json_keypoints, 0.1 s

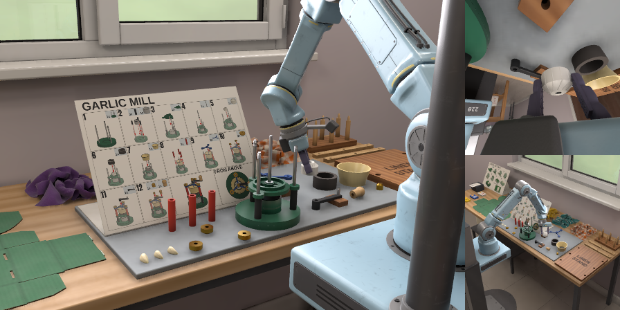R 525 -108 856, -23 -30 -93, 79 -61 0, 41. Base. Camera -412 693 1252, 81 -50 -29, -52 -85 1
{"arm": {"points": [552.5, -72.5, 967.4, 500.8, -89.4, 856.2, 549.3, -126.9, 856.2]}, "base": [0.0, 0.0, 0.000]}

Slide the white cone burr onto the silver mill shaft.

{"arm": {"points": [555.0, -45.2, 1006.4, 501.6, -54.7, 895.7, 539.4, -96.7, 895.4]}, "base": [0.0, 0.1, 0.000]}
